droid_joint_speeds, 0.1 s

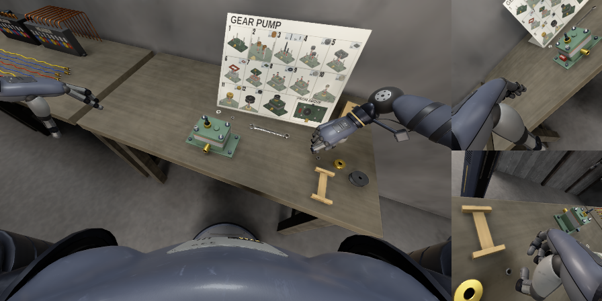R joints 76 71 -91 94 123 -77 -95, 428 -336 911, 0 1 -100, -32 95 1, 13, tips 17 27 106, 18 67 107, 6 44 74, -10 40 66, -21 39 60. L joints 81 101 -67 121 105 -65 -10, 400 399 1093, 0 0 -100, -87 50 0, 96, tips 15 12 123, 21 -106 124, 4 -106 125, -13 -107 122, -28 -104 102. Torso joints 708. Base. Head 1 58. Camera 118 1 1405, 52 1 -85, 2 -100 0

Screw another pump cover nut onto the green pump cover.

[-0.17, -0.07, -0.03, -0.13, -0.05, 0.05, -0.26, 0.86, 0.000, 0.000, 0.000, 0.000, 0.000, 0.000, 0.000, 0.000, 0.000, 0.000, 0.000, 0.000, 0.000, 0.000, 0.000, 0.00, 0.02, 0.00, 0.01, 0.01, 0.00, -0.01, 0.00, 0.000, 0.000, 0.000, 0.000, 0.000, 0.000, 0.000, 0.000, 0.000, 0.000, 0.000, 0.000, 0.000, 0.000, 0.000, 0.000, 0.000, 0.000, 0.00, 0.00, 0.00]
